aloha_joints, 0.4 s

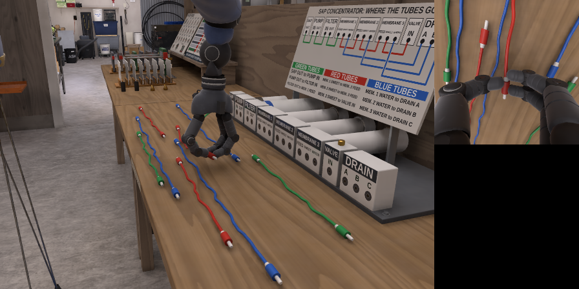R joints 92 68 -116 114 -70 -6 136, 571 -482 38, -8 0 -100, 100 -4 -8, 5, tips 0 -16 158, 15 9 161, -15 13 160. Torso joints 823. Base. Camera 63 -1278 391, 53 79 -32, 83 -56 0
[1.599, 1.190, -2.028, 1.983, -1.227, -0.112, 2.379, 0.03, 0.000, -0.016, 0.158, 0.015, 0.009, 0.161, -0.015, 0.013, 0.160, 0.823, 0.000, 0.000, 0.000]

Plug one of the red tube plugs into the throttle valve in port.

[1.616, 1.225, -2.017, 1.982, -1.230, -0.120, 2.318, 0.00, 0.000, -0.005, 0.152, 0.015, -0.003, 0.154, -0.015, 0.003, 0.154, 0.823, 0.000, 0.000, 0.000]
